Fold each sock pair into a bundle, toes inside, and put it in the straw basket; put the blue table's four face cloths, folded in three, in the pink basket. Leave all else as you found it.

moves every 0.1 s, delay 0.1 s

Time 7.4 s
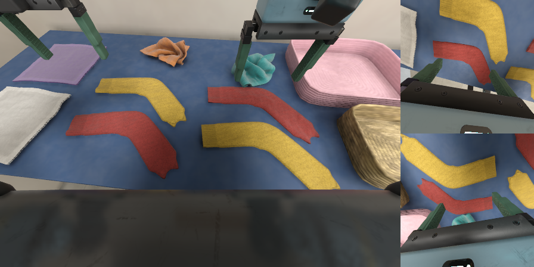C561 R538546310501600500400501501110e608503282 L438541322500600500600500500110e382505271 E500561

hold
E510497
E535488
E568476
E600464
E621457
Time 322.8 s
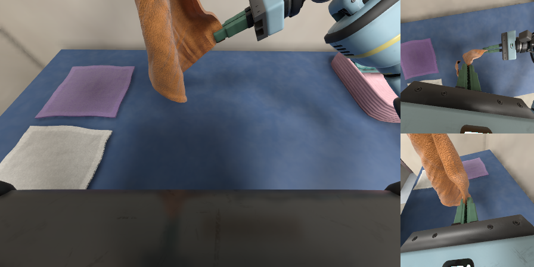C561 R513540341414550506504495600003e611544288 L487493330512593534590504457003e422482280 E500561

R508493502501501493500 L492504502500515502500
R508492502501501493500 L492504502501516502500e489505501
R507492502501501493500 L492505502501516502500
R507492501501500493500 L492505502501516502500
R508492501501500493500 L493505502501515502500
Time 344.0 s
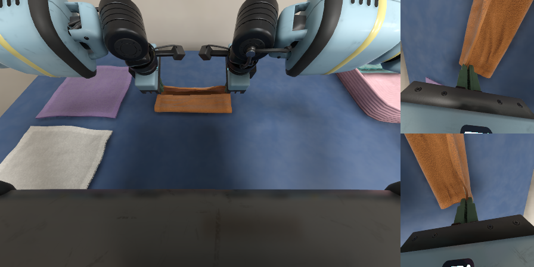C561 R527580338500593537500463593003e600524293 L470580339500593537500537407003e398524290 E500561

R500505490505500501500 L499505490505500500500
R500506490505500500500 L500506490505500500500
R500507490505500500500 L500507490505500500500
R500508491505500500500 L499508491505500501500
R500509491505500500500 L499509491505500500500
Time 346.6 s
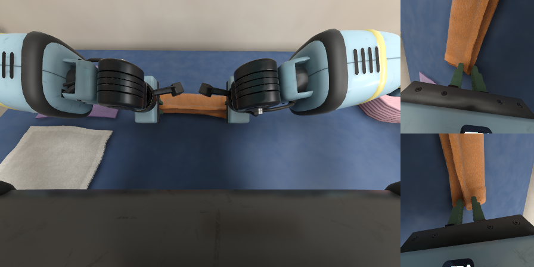C561 R527586324500586550499450586020e603528292 L470586324500586550500550414020e394527287 E500561

R500494484494500500500e499493499 L500494484494500500500
R500496489e501494499 L500496490
Re499498500
L500501499
hold
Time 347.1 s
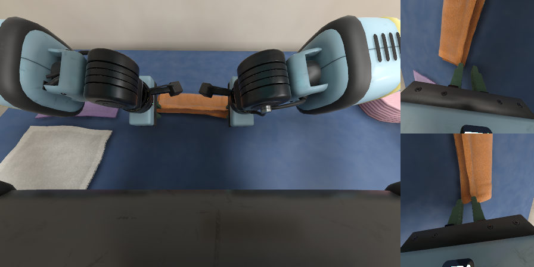C561 R527584318500590544500456590020e604525292 L470584319500590544500544410020e393525287 E500561

hold
hold
R501496502497507503503 L500495502497493497503
R501490504494513506506 L499490503495487494507
R501488504494516507500 L499488504494484493500
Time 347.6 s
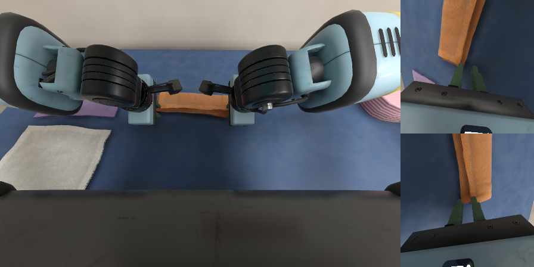C561 R527582318500590543504457590023e604524292 L470582318500590543505543410023e393525287 E500561

R501489504494516507503 L499489504494484493503
R501490504494516507500 L499490504494484493500
R502491505493516507503 L499491504494484493503
R501493505493515507500 L499493504494484492500
R500495505494515507503 L500495505494484492503
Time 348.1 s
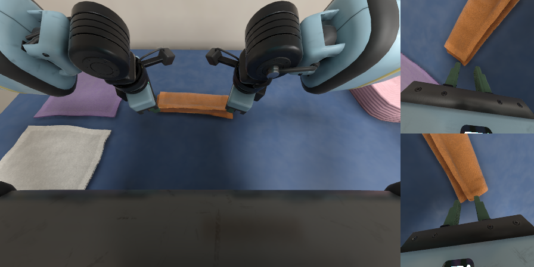C561 R528576320498595532536471589032e605524291 L469577320501595532536530412033e393524286 E500561

R500497505494516507500 L500497505494484493500e500498500
R501498505494516506500 L500498505494484494500
R501499505494517505500 L500499505494484495500
R501500506494517504504e498499501 L499500506494483496503
R501501506495517504500 L499501506494483496500
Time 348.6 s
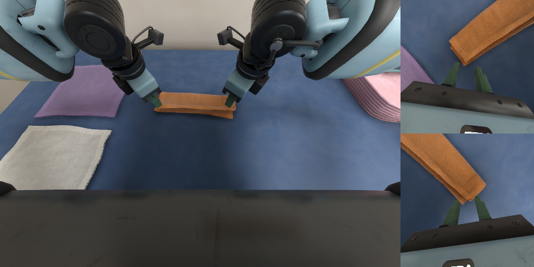C561 R528575323495597522563486576035e605526291 L469575323505597522564514425036e393524286 E500561

R501501506495517504500 L499501506494483496500
R500501506494517503500 L500501506494483496500
R500501506494517503503 L500501507495483497504
R500502506494517504500 L499502507495483497500
R501502507494517504500 L500502506494483496500
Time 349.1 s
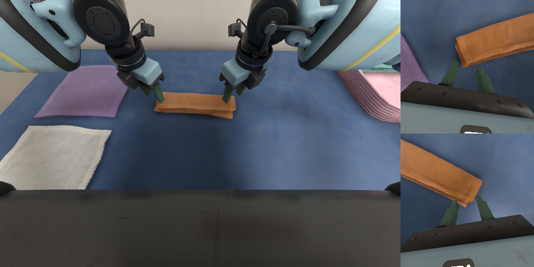C561 R529576326494599513585498553042e604526292 L469576327506599513586502449043e395526288 E500561

R500502507494517503500 L500502506494483496500
R500503507494517503504 L500503508495484497503
R500504507494517504500 L500503508495483497500e503500502
R500504507494517504500e499502501 L501504508494483496500e502500501
R500504507495517503500 L501504508494483496500
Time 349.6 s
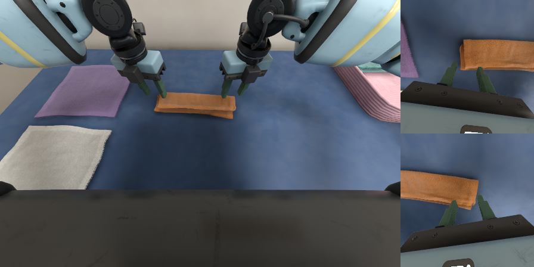C561 R529577330490599504597509523046e603529293 L469577330509599505597492478046e396527289 E500561

R499504507495515503500 L500505508495484496500
R499504505497509502500 L500504505497490498500
R500501502499504501500 L500502502499497499503
L501500499500500500500
hold
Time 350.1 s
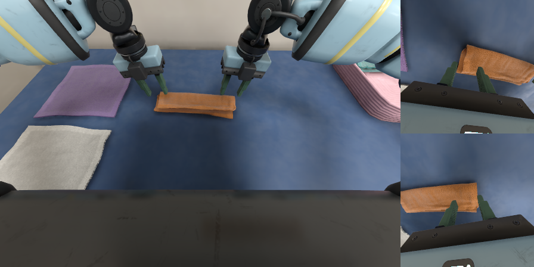C561 R529579333486599500599514500046e602530293 L469579333514599500599486501046e397528290 E500561

L500500500
hold
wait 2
R501507496500502500500 L499506500500502500500
R502513492500504500500 L498512501500505500500
R502515492500505500500 L498515501500506500500
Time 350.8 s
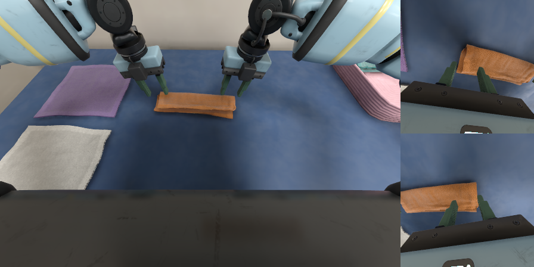C561 R529579332486599500599514499046e603530293 L469579333514599500599486500049e397529290 E500561

R501512495500505500500 L499513501500505500500
R501511497500504500500 L499512501500503500500
R500511499 L500511501
R500511500 L500510500500501500500
R500509500 L500509500
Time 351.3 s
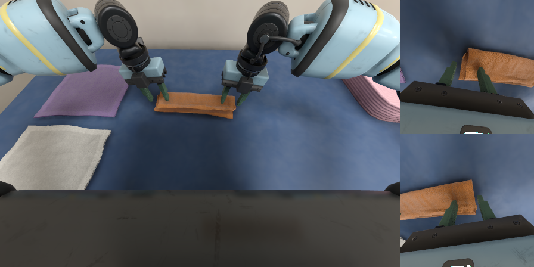C561 R529586329486599501599514492046e605533292 L468586334514599499599486492049e397533290 E500561

R500508500 L500508500
R500507500 L500506500
L500504500
hold
hold
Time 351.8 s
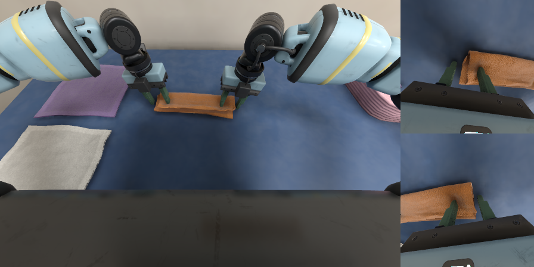C561 R529590329486599502599514492046e605535292 L468590334514599499599486492049e397535290 E500561

hold
R500502500500500500496 L500502500500500500494
R499502500 L501502500
R498502500499500499495 L502502500500500501489
R498502500 L502502500
R498502500500500499490 L501502500500499501490
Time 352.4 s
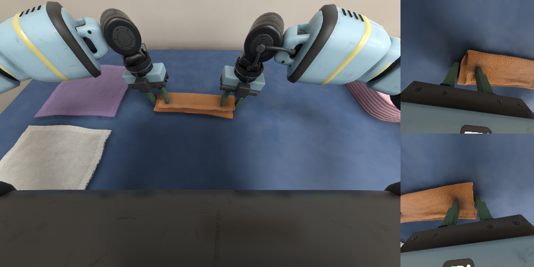C561 R529590329486599501599514492038e604536292 L469590334515599499599485491038e397535290 E500561

R497502500500500500490 L502502500500499500490
R498502501500500499497 L501503500499500501497
R498502501 L502503500
R498502500499500499493 L502503500500500501493
R497502500499500500500 L502503500
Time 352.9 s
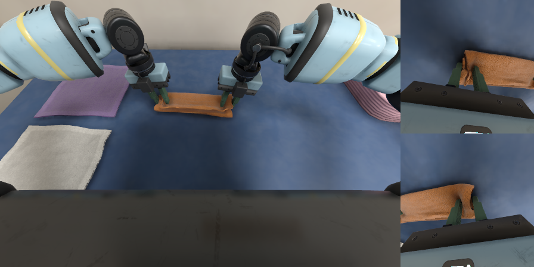C561 R527590330486599502599514492026e603535293 L470590334514599499599486492026e398535291 E500561

R498503500500500500495 L501503500500500501495
R498503500 L502503500
R498503500499500499494 L502504500499500501494
R497503500 L502504500
R497503501 L502504500500500501494
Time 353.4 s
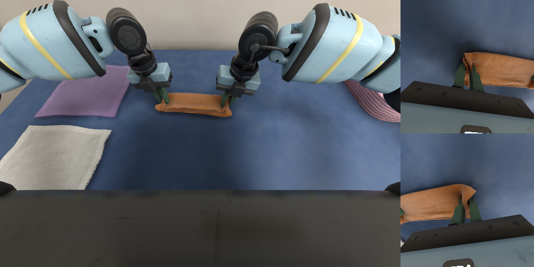C561 R526590330486599501599514492012e602536294 L472589334514599499599485492011e399535292 E500561

R497503501 L503504499500500501494
R497503500500500500494 L502505500e502498501
R497503500500500500494 L503505500
R497503501500500500495 L503504500
R498503501500500500495
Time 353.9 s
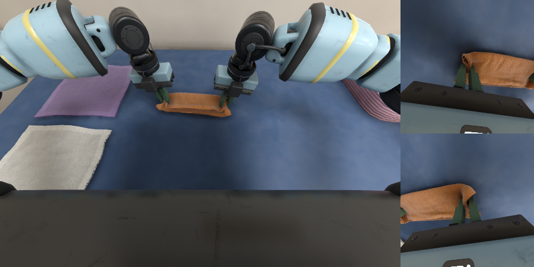C561 R524590330486599501599514492010e601536294 L473589334514599499599486492008e400534292 E500561

R499503500500500500495
hold
hold
R500493500 L500495500500499500500
R500484501499499500500 L500485500
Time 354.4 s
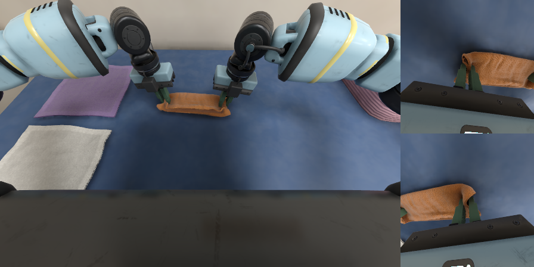C561 R524590330486599502599514492009e600536294 L474589334514599499599486492008e401534292 E500561

R501478501 L500479500
R501477501499499500500 L499477499501499500500
R501477501e498485500 L499477500
R500477502500498500500 L499477500500498499500
R501477503500498501500 L499477500
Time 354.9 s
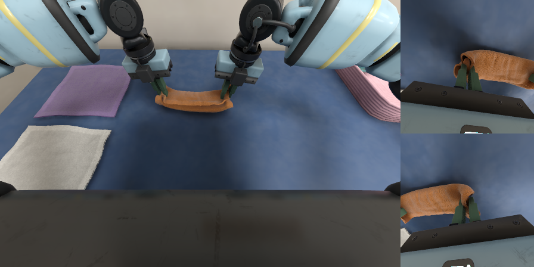C561 R524579330486599500599514493009e600530294 L474579333514599500599486493006e400529292 E500561

R501477503500498501500 L499477500499498499500
R501478503500498501500 L499477500499498499500e501487499
R500478503500498501500 L499477501500498499500
R500477504501498501500 L499478501500498499500
R500478505501497501500 L499479501500497499500
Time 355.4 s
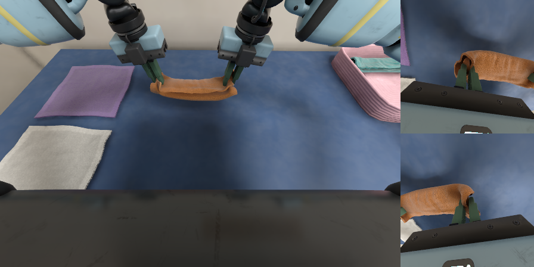C561 R524567332484599500599516497009e599525294 L473567333516599500599484497006e400524291 E500561

R501478506 L499478501
R501479505500498501500 L499479501499498499500
R501487503 L500487500
L500496500
hold
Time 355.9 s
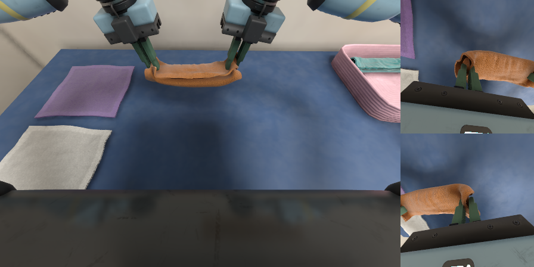C561 R525557334482598500598518501009e597520294 L473557334518598500598482501006e401520291 E500561

R500500500
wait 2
B500499500
B500497500
B500495500
L500500500 B500493500
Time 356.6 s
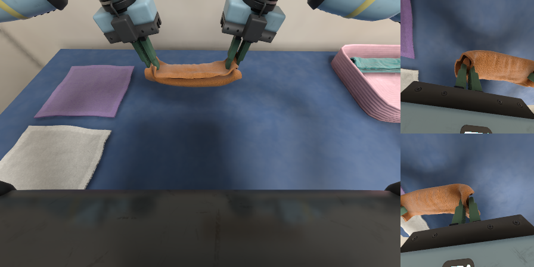C561 R525556334483598500598517501009e597520294 L473557334518598500598482500006e401520291 E500561

B500492500
B500490500
B500488500
B500486500
B500484500
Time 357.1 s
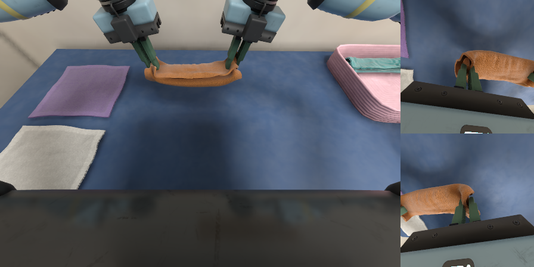C561 R525556334483598500598517501009e597520294 L473557334518598500598482500006e400520291 E500561

B500482500
B500480501
B500479501
B500477500
B500475500
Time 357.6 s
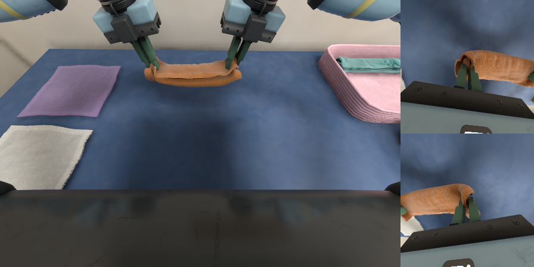C561 R525557334483598500598517501009e596520294 L473557334518598500598482500006e400520291 E500561

B500474500
B501473500
B501471500
B500470501
B500469501
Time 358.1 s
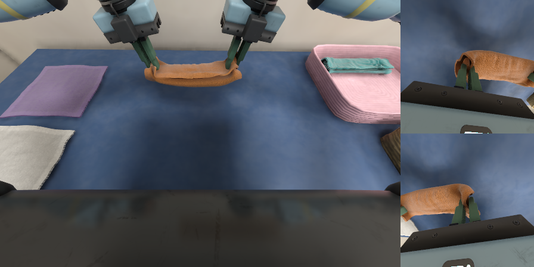C561 R525557334483598500598517500009e596520294 L473557334518598500598482500006e399520291 E500561

B500467500
B500466500
B500465500
B500464500
B500463500
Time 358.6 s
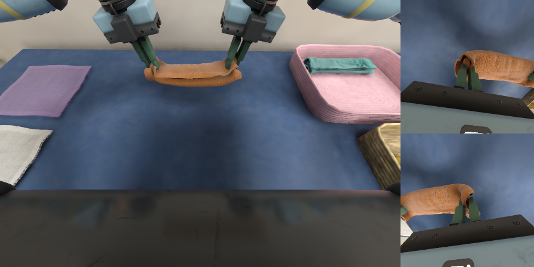C561 R525557334482598500598518501009e595520294 L473557334518598500598482500006e399520291 E500561

B500462501
B500462501
B500461501
B501460500
B501460500
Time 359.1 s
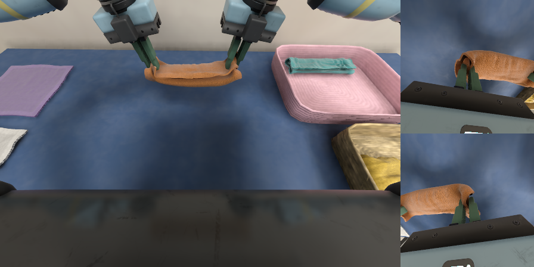C561 R525556334483598500598517501009e595520294 L473557334518598500598482500006e399520291 E500561

B500460500
B500459501
B500459501
B500459500
B500459500
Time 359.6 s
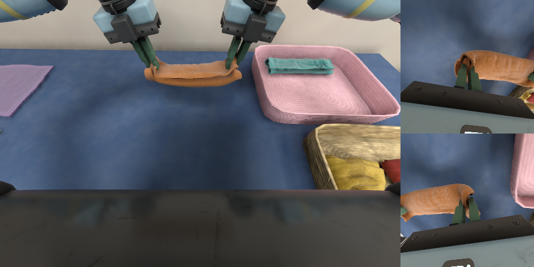C561 R525557334482598500598518501009e595520294 L473557334518598500598482500006e399520291 E500561

B500459500
B500459501
B500459501
B501459500
B501460500
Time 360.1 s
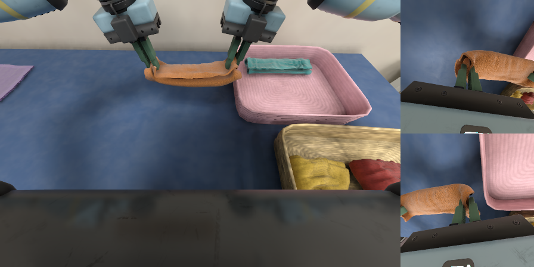C561 R525557334482598500598518501009e595520294 L473557334518598500598482500006e399520291 E500561

B500461500
B500461501
B500462501
B500463500
B500464500
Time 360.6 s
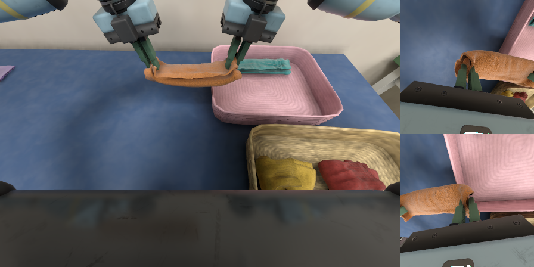C561 R525557334482598500598518501009e595520294 L473557334518598500598482500006e399520291 E500561

B500465500
B500466501
B500466500
B500468500
B500469500
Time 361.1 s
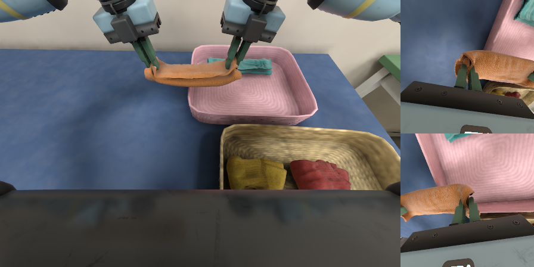C561 R525557334482598500598518501009e595520294 L473557334518598500598482500006e399520291 E500561

B501470501
B501472501
B500474500
B500475500
B500476500
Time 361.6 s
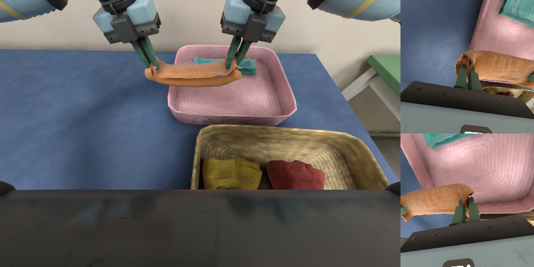C561 R525557334482598500598518501009e596520294 L473557334518598500598482500006e400520291 E500561

B500478500
B500480500
B500482500
B500483500
B500485501
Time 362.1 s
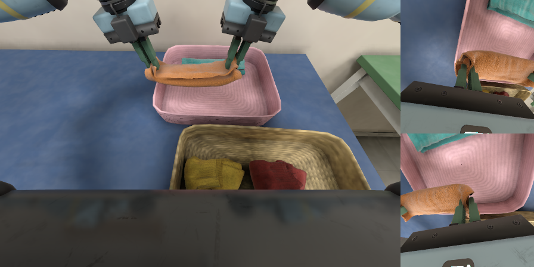C561 R525557334482598500598518501009e596520294 L473557334518598500598482500006e400520291 E500561

B500487501
B500489500
B500491500
B500493500
B500494500
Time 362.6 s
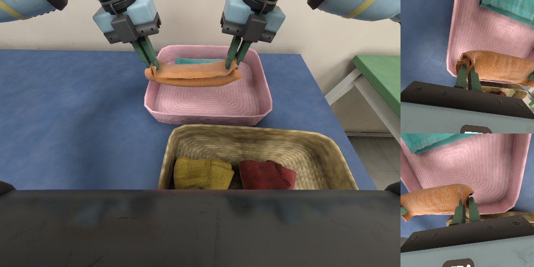C561 R525557334482598500598518501009e597520294 L473557334518598500598482500006e400520291 E500561

hold
B500498500
hold
hold
R505501509501500501500 L504501509501500500500
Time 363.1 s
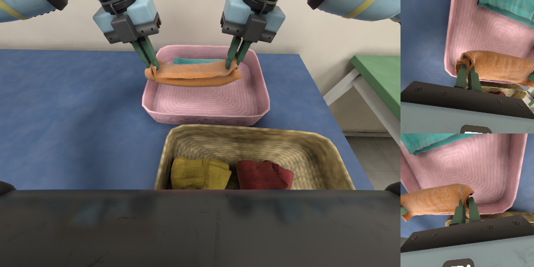C561 R525557334482598500598518501009e597520294 L473557334518598500598482500006e401520291 E500561

R509502518503500501500 L508502518503500499500
R511504522503500501500 L510504522503499498500
R509505520503500502500 L509505521503499498500
R508506518504501502500 L508506519504499499500
R508507517504501501500 L507507517504500499500
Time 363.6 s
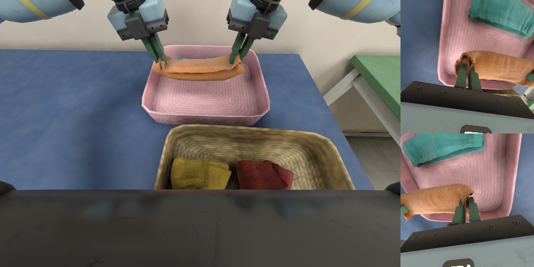C561 R529558343480598504598520501009e598522294 L477558343520598504598480500006e406521293 E500561

R507509515503500501500 L507509516504500498500
R506510514503500502500 L506510514503499498500
R505511513503500502500 L505510513503499499500
R504512512502500501500 L504511511
R503514511 L503515511
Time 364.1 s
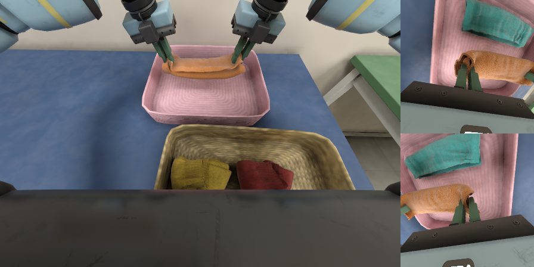C561 R532564351477597510597522502009e599525294 L480563351522597510598478499006e410524296 E500561

R502517510 L503518510e505505502
R502519507 L502519508
R502519505 L502518505
R501518502 L500519502
R501519500 L500519501
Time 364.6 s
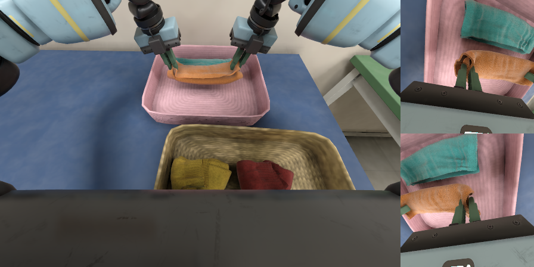C561 R533573355478597510597522502009e598530295 L482573355522597510598478499006e413528297 E500561

R500519500 L500519500
R500520500 L500519500
R500520500 L499520500
R500518500 L499519500
R500512500 L500511500
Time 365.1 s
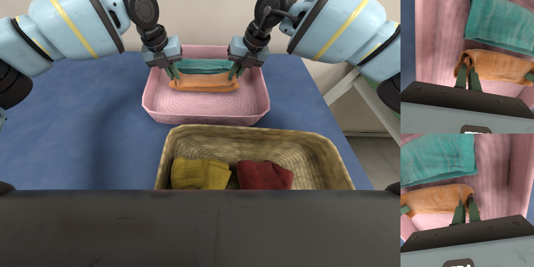C561 R533584355478597510597522502009e599535295 L482584355522597510598478499006e412533297 E500561

L500503500
L500500499
hold
hold
R501500500500500500510 L499500500500500500505
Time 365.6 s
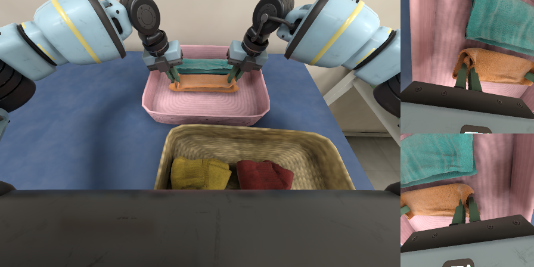C561 R533586355478597510597522502009e599537295 L482585355522597510598478499006e412535297 E500561

R503500500500500500513 L498500500500500500516
R504500500 L497500500
R504500500500500500511 L496500500500500500511
R505500500 L495500500
R506500500 L493500500
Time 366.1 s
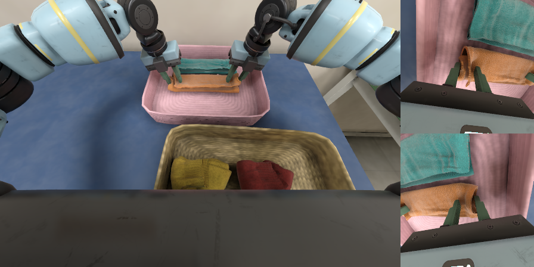C561 R535586355478597510597522501033e600537294 L480586355522597510598478499033e411535297 E500561

R508499500 L491499500
R510498500500500500503 L490498500500500500503e493496497
R511497500 L490497500
R510495500 L491494500
R506490499 L494490499
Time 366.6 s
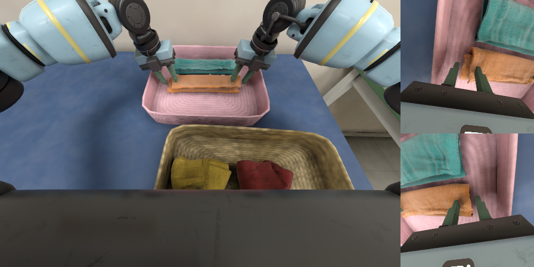C561 R540585355478597510597522501036e603537293 L475585355522597511598478499036e408534296 E500561

R502482499 L497483499
R501475498 L499475498
R501471498 L500471497500501500500
R500475497500497500500 L500475497500504500500
R500481496501492499503 L500481496501507501503
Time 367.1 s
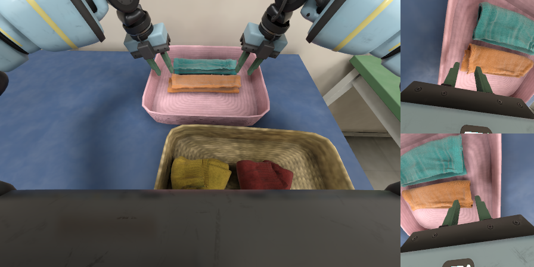C561 R541573354477597510597522502036e604532292 L474573354522597510598478498036e406530295 E500561

R500486495502487498500 L500486495502512502500e501490500
R500488495502484497500 L500488495502516502500e500491499
R499489494502483497500e498490500 L499489494502518503500
R499490493502482497500 L499490493502518503500
R499489492502482497500 L500489492502518503500
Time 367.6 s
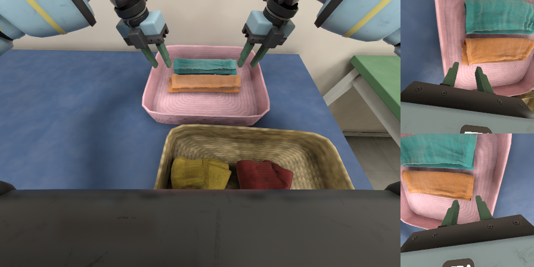C561 R541566352479598508594518528039e604528292 L473566351521598508594482472039e406526294 E500561

R499492490502482497500 L500491491501518503500
R498490490502482498500 L500490490502518503500
R498491490502482498500 L500491489502518502500
R497491489502482497500 L500492488502518502500
R496492487502482497500 L499492488502518503500
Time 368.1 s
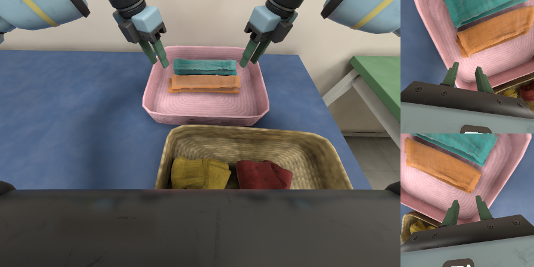C561 R540562346482598505580512559039e604526292 L474561346518598505580488441039e406524294 E500561

R496493486502482497500 L499493487502517503500
R497493486502483497500 L500493487502517503500
R496493486502483497500 L500494486502518503500
R496494485502482497500 L500494485502518503500
R495495484502482498500 L500495484502518503500
